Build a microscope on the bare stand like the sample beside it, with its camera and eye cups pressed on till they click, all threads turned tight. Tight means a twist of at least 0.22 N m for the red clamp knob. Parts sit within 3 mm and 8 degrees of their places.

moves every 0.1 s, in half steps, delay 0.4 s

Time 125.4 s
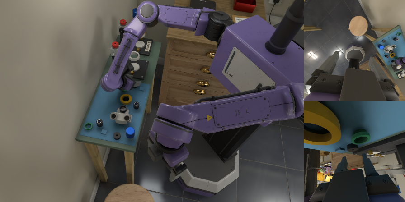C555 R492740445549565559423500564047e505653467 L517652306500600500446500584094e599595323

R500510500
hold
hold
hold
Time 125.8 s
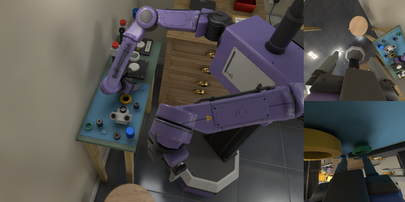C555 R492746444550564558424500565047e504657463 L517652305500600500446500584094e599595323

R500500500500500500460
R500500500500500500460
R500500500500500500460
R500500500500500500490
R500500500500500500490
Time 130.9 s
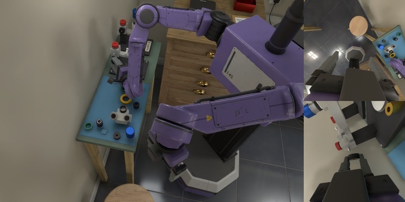C555 R462720460446505584487598485033e503644452 L517652305500600500446500584094e599595323

R498496520
R501498518
hold
hold
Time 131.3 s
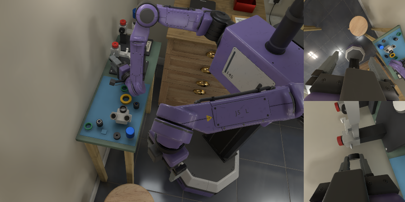C555 R460719461437500578498600498033e503643453 L517652305500600500446500584094e599595323

hold
hold
hold
hold
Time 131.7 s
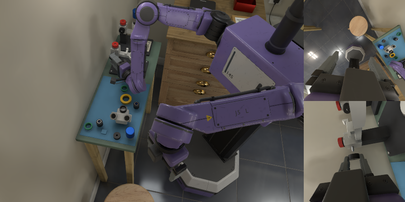C555 R460718464436500577500600500033e503642455 L517652306500600500446500584094e599595323

R500500502
R499500506
R500500510500500498500
R502500513
R502500513
R503498515e502500519
R503498515
R503498515
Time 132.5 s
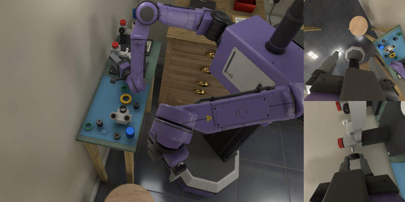C555 R460719465437500577500600500033e503642456 L517652305500600500446500584094e599595323

R503500515
R503500515
R503500515
R503500515
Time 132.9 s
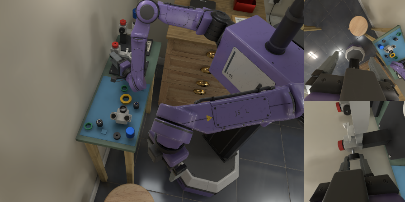C555 R461718467436500577500600500033e504642459 L517652305500600500446500584094e599596323

R503500515
R504500513
hold
hold
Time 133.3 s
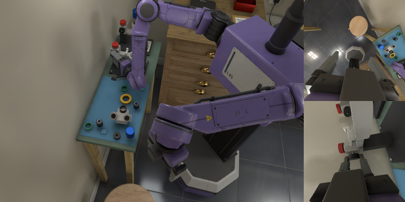C555 R461718469436500577500600500033e504642461 L517652305500600500446500584094e599596323

R501500506500502500500
hold
hold
R502500502500500500500
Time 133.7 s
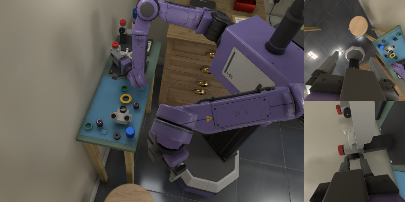C555 R461719471436500577500600500033e504642462 L517652305500600500446500584094e599596323

hold
hold
R502500502
R502500502500500500510
hold
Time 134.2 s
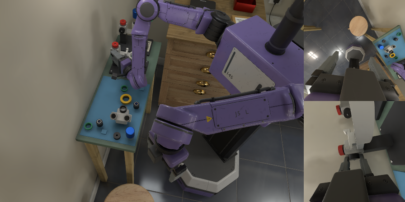C555 R461719471437500577500600500033e504642462 L517652305500600500446500584094e599596323

hold
R500500500
R500500498
R511498488
R526498472 L502500498
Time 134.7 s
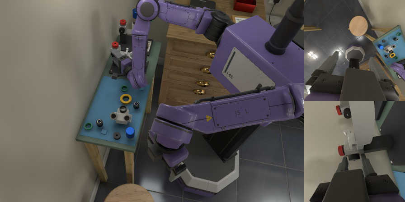C555 R461719471436501577500600500043e504642462 L517652306500600500446500584094e599596323

R544498451e494490426 L502500498
R556500433e497484402
R550504432491500492500
R536512442481500480500
R521516453471498472500
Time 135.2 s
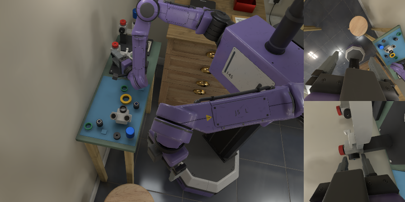C555 R463719469436501577500600500043e504641460 L517652306500600500446500584094e599596323

R512520460466498467529 L499498506
R508522459464496465500e510494587
R509522455462496464500e513500590
R507522452462494464500e516504587
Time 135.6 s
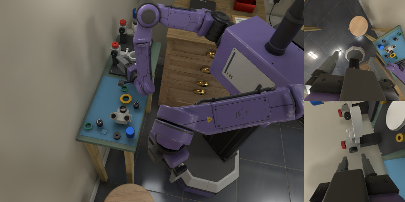C555 R470719459436506577504600496043e503638449 L517653305500600500446500584094e599596323

R509520453462494464500e519506581
R509520455462494464500
R509520453462494464500
R509520453462494464500
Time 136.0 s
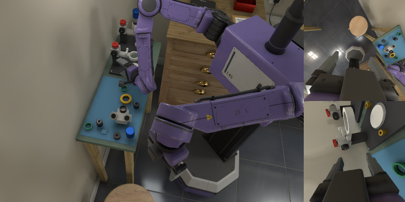C555 R472723453439532572523595477072e505637462 L517652306500600500446500584094e599596323

R511518451462494464500
R511518451462496464500
R514516450462496464500
R514516450462496464500e518518542
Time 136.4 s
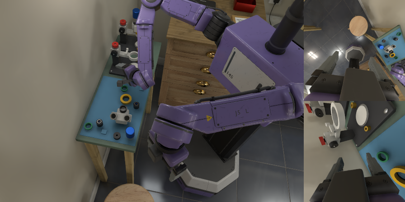C555 R474726445446558561542581460072e508638473 L517652306500600500446500584094e599595323

R514516450462496464500
R513516452462496464500
R512514449462494464500
R514512450462494464500
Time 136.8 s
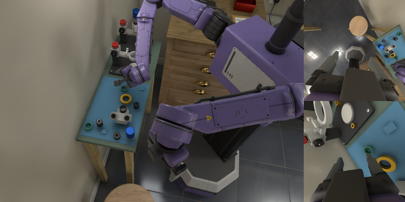C555 R476729437459579546557562446072e511639481 L517652306500600500446500584094e599595323

R514512450462496464500
R515514452462496464500
R512518458466496467500
R508526467474498477500
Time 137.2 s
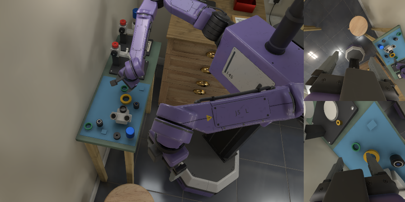C555 R478732429475593527569537437072e513642486 L517652306500600500446500584094e599596323

R506536479484498487500
R504532489
hold
hold
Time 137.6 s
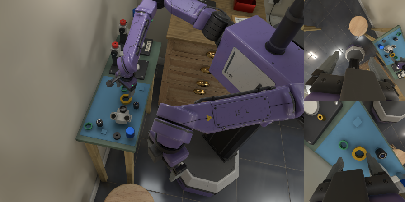C555 R480734422494600507575509435072e514643487 L517652306500600500446500584094e599596323

hold
hold
hold
hold
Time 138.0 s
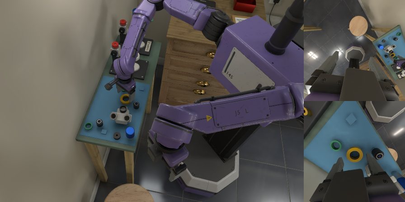C555 R481739419500600500576500435072e513645486 L517652306500600500446500584094e599596323

R500510500
R498520500
R498534500
R498540498
R500538498
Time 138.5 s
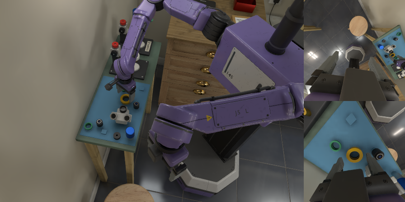C555 R481739419500600500576500435072e513645486 L517652306500600500446500584094e599596323

R500530498
hold
R500508500
hold
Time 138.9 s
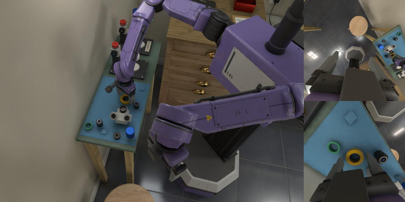C555 R481745419500600500576500435072e511646484 L517652306500600500446500584094e599596323

hold
hold
R500500500498500500460
R500500500498500500460
